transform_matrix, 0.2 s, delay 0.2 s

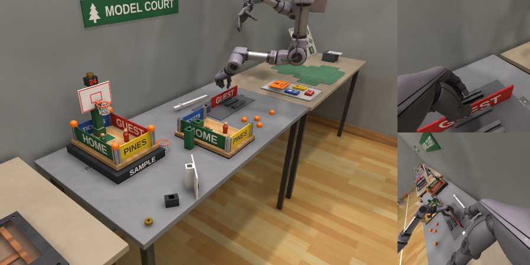R 349 -213 410, -57 67 -48, 82 38 -43, 96, tips 15 -12 123, 26 105 124, 5 106 125, -16 106 122, -40 102 103. L 393 150 105, -11 -29 -95, -93 36 0, 19, tips 15 -30 124, 22 -64 125, 5 -64 125, -11 -40 66, -27 -38 59. Base. Camera 20 1845 753, 26 -83 -49, -95 -31 1
right matrix: 0.101 0.819 -0.565 0.349 0.638 0.383 0.668 -0.213 0.764 -0.428 -0.483 0.410; gripper: 0.096; thumb: 0.015 -0.012 0.123; index: 0.026 0.105 0.124; middle: 0.005 0.106 0.125; ring: -0.016 0.106 0.122; little: -0.040 0.102 0.103
left matrix: -0.340 -0.934 -0.112 0.393 -0.887 0.358 -0.291 0.150 0.312 0.001 -0.950 0.105; gripper: 0.019; thumb: 0.015 -0.030 0.124; index: 0.022 -0.064 0.125; middle: 0.005 -0.064 0.125; ring: -0.011 -0.040 0.066; little: -0.027 -0.038 0.059
base: 0.000 0.000 0.000

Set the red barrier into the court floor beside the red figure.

right matrix: 0.101 0.819 -0.565 0.349 0.637 0.383 0.669 -0.213 0.764 -0.427 -0.483 0.410
left matrix: -0.342 -0.933 -0.112 0.393 -0.886 0.360 -0.291 0.150 0.312 -0.001 -0.950 0.098
